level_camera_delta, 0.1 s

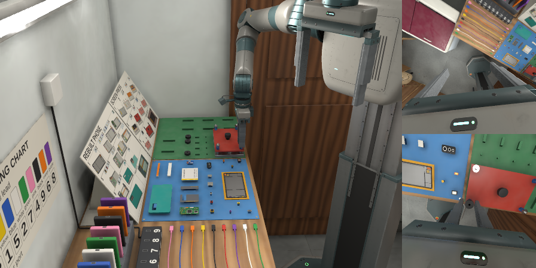R 158 776 1425, 1 100 0, -4 0 100, 35. L 253 281 736, 0 100 0, -62 0 79, 128. Base. Camera 843, -1 46 89, 100 2 0

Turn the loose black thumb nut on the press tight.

R499500500500531500470 L499500500500500500500 B500500500
